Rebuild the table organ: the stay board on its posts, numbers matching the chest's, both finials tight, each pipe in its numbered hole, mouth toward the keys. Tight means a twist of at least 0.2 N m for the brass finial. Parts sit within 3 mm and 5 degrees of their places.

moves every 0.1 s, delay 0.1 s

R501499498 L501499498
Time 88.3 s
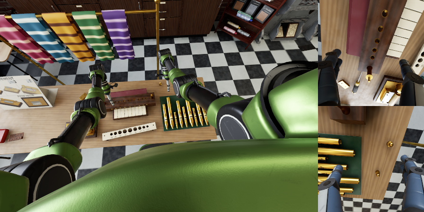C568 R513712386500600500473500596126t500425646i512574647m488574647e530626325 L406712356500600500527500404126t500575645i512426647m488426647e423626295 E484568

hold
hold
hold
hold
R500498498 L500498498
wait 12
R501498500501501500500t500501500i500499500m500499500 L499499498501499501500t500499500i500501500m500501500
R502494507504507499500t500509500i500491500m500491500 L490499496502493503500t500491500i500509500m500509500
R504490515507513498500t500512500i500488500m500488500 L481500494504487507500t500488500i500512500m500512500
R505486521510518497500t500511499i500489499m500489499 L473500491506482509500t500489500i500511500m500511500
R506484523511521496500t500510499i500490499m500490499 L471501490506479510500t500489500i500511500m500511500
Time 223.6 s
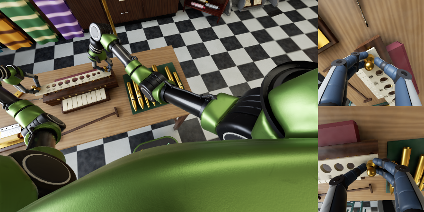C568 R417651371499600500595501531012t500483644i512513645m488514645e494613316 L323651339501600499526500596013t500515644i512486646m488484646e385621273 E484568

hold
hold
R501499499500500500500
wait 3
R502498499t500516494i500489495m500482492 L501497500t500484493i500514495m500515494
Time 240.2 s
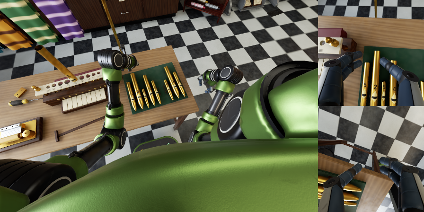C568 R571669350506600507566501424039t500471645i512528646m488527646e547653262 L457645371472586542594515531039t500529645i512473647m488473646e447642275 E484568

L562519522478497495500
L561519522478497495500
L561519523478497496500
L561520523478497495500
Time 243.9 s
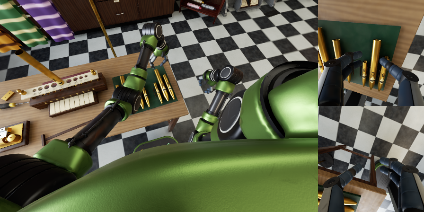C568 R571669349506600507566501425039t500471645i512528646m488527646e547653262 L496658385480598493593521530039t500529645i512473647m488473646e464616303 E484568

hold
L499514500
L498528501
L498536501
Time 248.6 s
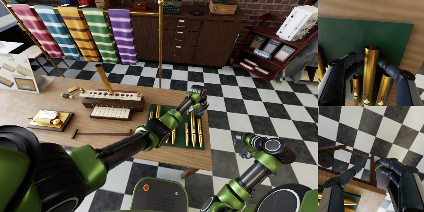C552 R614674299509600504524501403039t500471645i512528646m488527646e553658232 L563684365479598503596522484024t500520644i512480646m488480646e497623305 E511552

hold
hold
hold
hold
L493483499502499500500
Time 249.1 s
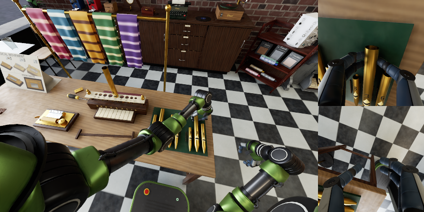C552 R615674297509600504523501403039t500471645i512528646m488527646e553658231 L565684364479598504596522483024t500520644i512480646m488480646e498623305 E511552

L485466499505499500500
L471453499509499500500
L459448499513498500500
L450447499515498500500
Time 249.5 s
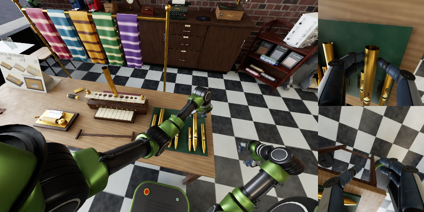C552 R615674297509600504523501403039t500471645i512528646m488527646e553658231 L558672364479597512596522486024t500520644i512480646m488480646e492631300 E511552

L447447499516497500500
L446447499517497500500
L446448499517497500500
L446448499517497501500
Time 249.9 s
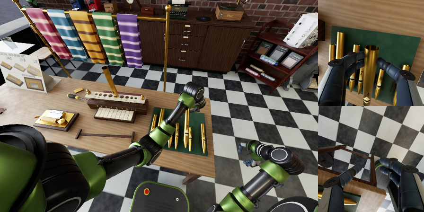C552 R615674297509600504523501403039t500471645i512528646m488527646e554658231 L541654365480593530597523493024t500520644i512480646m488480646e483640294 E511552

L446448500517497501500
L446448500517497501500
L446449500517497500500
L445450501517497500500
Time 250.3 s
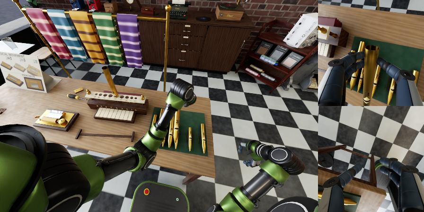C552 R615674297509600504523501403039t500471645i512528646m488527646e554658231 L526639366479587546597523500024t500520644i512480646m488480646e478643291 E511552

L444452503518497500500
L442454505519497501500
L440458507520497501500
L438461509521497501500
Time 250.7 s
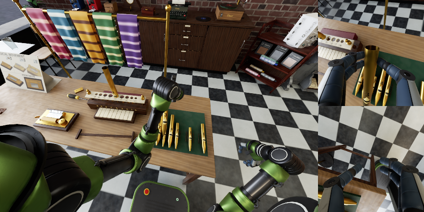C552 R615674297509600504523501403039t500471645i512528646m488527646e554658231 L507623368478575562597522508024t500520644i512480646m488480646e473646290 E511552

L437464511521497500500
L435468513522496500500
L435472515522496500500
L434476517523496500500
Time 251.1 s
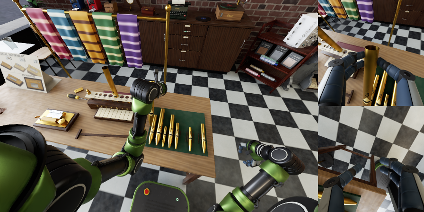C552 R615674297509600504523501403039t500471645i512528646m488527646e554658231 L484610373476556579597517517024t500520644i512480646m488480646e461650287 E511552

L433479519524497500500
L432483521524497500500
L432485522524496500500
L432487523524496499500
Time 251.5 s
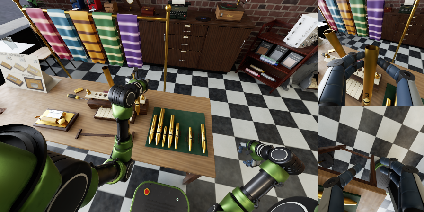C552 R615674297509600504523501403039t500471645i512528646m488527646e554658231 L465604380474536590597512523024t500520644i512480646m488480646e453654281 E511552

L433488523525496499500
L433488524525496500500
L436489522523496500500
L453492515517497500500
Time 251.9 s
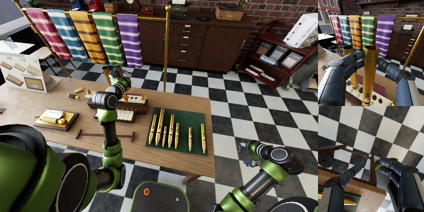C552 R615674298509600504523501403039t500471645i512528646m488527646e554658231 L443600389471511595596504529024t500520644i512480646m488480646e445656272 E511552

L473495507
hold
hold
hold
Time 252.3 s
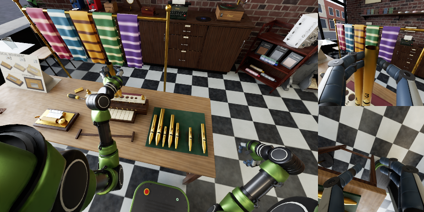C552 R616674297509600504523501403039t500471645i512528646m488527646e554658231 L434598392469500595595500531024t500520644i512480646m488480646e443656270 E511552

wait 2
L500500499
L501500498
L502500498
hold
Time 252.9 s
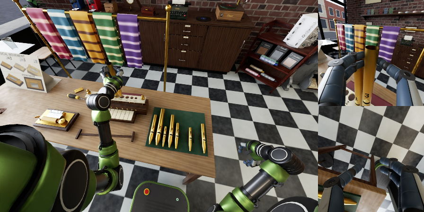C552 R615674297509600504523501403039t500471645i512528646m488527646e554658231 L434598392469500595595500531024t500520644i512480646m488480646e443656270 E511552

hold
hold
hold
L498501506499500500500
L498504511
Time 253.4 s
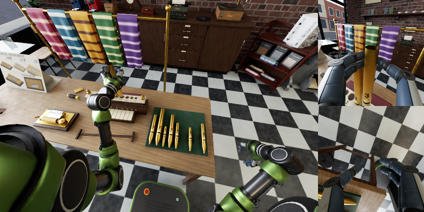C552 R615674298509600504523501403039t500471645i512528646m488527646e554658231 L434598392469500595595500531024t500520644i512480646m488480646e443656270 E511552

L498512511
L499521507t500475489m500524490
L499532502
L500537500
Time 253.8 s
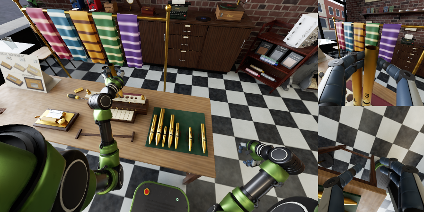C552 R615674297509600503523501403039t500471645i512528646m488527646e554658231 L434603395469501595595501531024t500520644i512480646m488480646e443656271 E511552

L500536500
L500530500
L500522500
L499516500
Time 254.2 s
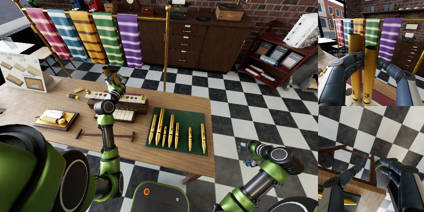C552 R615674298509600504523501403039t500471645i512528646m488527646e554658231 L434615396469501595595501531024t500520644i512480646m488480646e444657264 E511552

L500510499
L499506499
L500503499
hold
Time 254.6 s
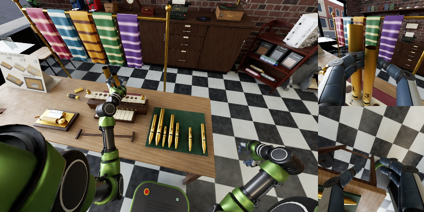C552 R615674298509600504523501403039t500471645i512528646m488527646e554658231 L434618396469501595595501531024t500520644i512480646m488480646e445657262 E511552

hold
Lt500481493i500518494m500518493
Lt500493498i500506498m500506498
Lt500501500i500499500m500499500
L500500499499499500500t500502500i500498500m500498500
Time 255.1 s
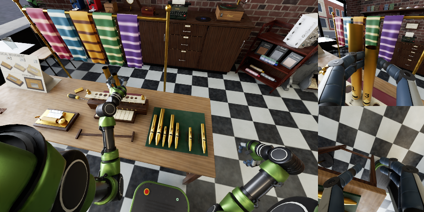C552 R615674298509600504523501403039t500471645i512528646m488527646e554658231 L434618396469501595595501531025t500521644i512479646m488479646e445657262 E511552

L499500500500493500500t500502500i500498500m500498500
L500499501501486500500
L501499501501480500500m500499500
L502498501501478500500
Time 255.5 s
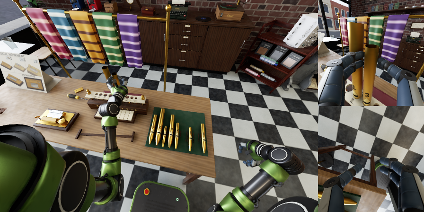C552 R616674298509600504523501403039t500471645i512528646m488527646e554658231 L433619397460501592592501540030t500524644i512477646m488477646e445657262 E511552

L503497500501478500500i500498500m500498500
L503497500501479500500t500501500
L502498499501485500500
L500498499501491500500t500502501i500499500m500499500
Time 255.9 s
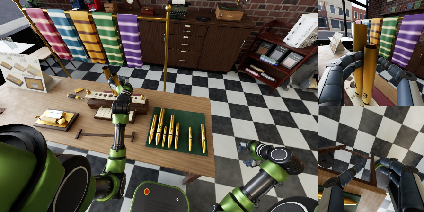C552 R615674298509600504523501403039t500471645i512528646m488527646e554658231 L434619397439501579579501561032t500524644i512476646m488476646e446657264 E511552

Lt500502501i500499500
Lt500498501i500504500m500504500
Lt500496500
Lt500495500i500505500m500504500
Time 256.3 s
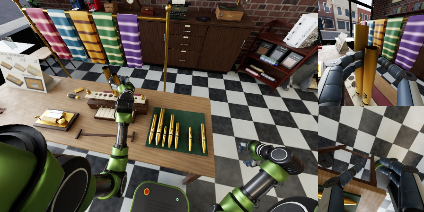C552 R615674298509600504523501403039t500471645i512528646m488527646e554658231 L434618397435500576576500565031t500525645i512477646m488477646e447657266 E511552

Li500502500
Lt500492497i500506498m500506498
Lt500486494i500511496m500511496
Lt500485494i500512496m500512496
Lt500485495i500513496m500513496
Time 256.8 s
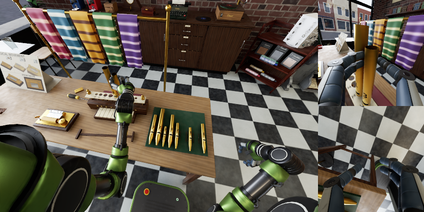C552 R615674298509600504523501403039t500471645i512528646m488527646e554658231 L434618397435500576576500565025t500521645i512479646m488479646e447657266 E511552

hold
hold
L499500498500507500500
L498500498500513500500
L497500498500518500500
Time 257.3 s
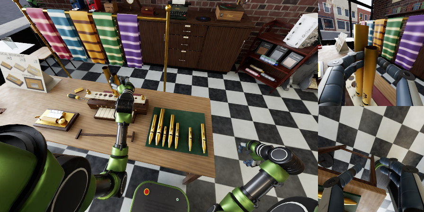C552 R615674298509600504523501403039t500471645i512528646m488527646e554658231 L434618397436500577577500564025t500521644i512479646m488479646e447657266 E511552

L497500498500519500500
L497500498500520500500
L498499498501519500500
L499499498501514500500
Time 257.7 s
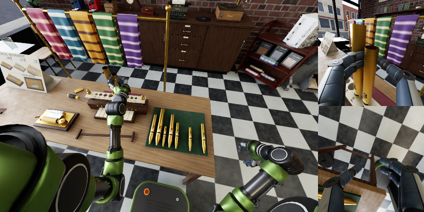C552 R615674298509600504523501403039t500471645i512528646m488527646e554658231 L433619397453500588588501547025t500521644i512479646m488479646e446657262 E511552

Lt500489496i500510497m500510497
L500498499t500496499i500503499m500503499
Lt500501500i500499500m500499500
Lt500502500i500498500m500498500
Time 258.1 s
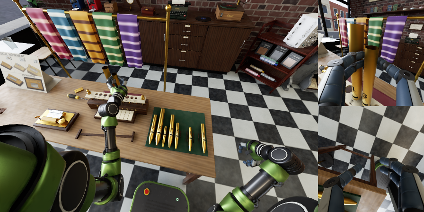C552 R616674298509600504523501403039t500471645i512528646m488527646e554658231 L434618396464500593593500536025t500521645i512479646m488479646e445657261 E511552

Lt500503500i500497500m500497500
L501499497m500498500
L502499495
L502499493t500501500i500499500m500499500
L502499491t500502500i500499500m500499500
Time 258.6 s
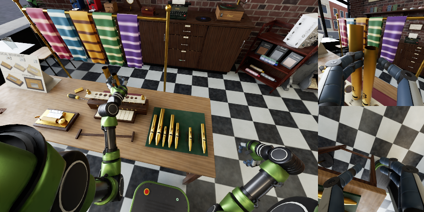C552 R615674298509600504523501403039t500471645i512528646m488527646e554658231 L434618396464500593593500536032t500525645i512476646m488476646e445657261 E511552

L504498483
L508497475499500499500t500498500i500502500m500502500
L518499467495501499500t500497500i500503500
L530505464490503499500t500499500i500502500
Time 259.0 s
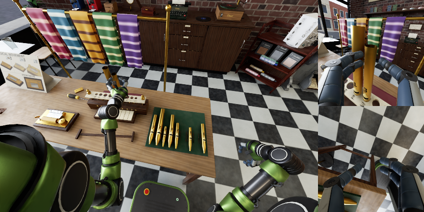C552 R615674297509600503523501403039t500471645i512528646m488527646e554658231 L435618391464500593593500536034t500526645i512475646m488475646e446658257 E511552

L542513467485505499500t500497499i500503499m500503499
L550520473481505498500t500491497i500508498m500508498
L555524478478506498500t500499500i500501500m500501500
L556526480477506497500t500496500i500504500m500503500
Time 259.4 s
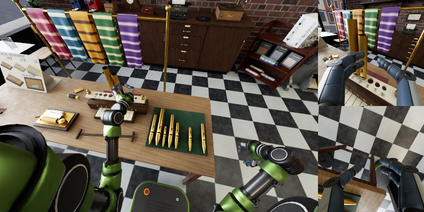C552 R615674298509600504523501403039t500471645i512528646m488527646e554658231 L450623380469517594595505530021t500519643i512481645m488481645e445658249 E511552

L557526480477506497500t500505502i500496501m500496501
L557526480477506497500m500497501
L557525480476506497500i500496501
L557526480476506497500
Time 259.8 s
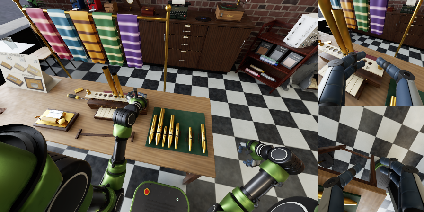C552 R615674298509600503523501403039t500471645i512528646m488527646e554658231 L467631374475539589597508523026t500522645i512479646m488479646e445658253 E511552

L557526480476506498500
L558526481477507498500
L558526481477507497500
L557526481477507497500
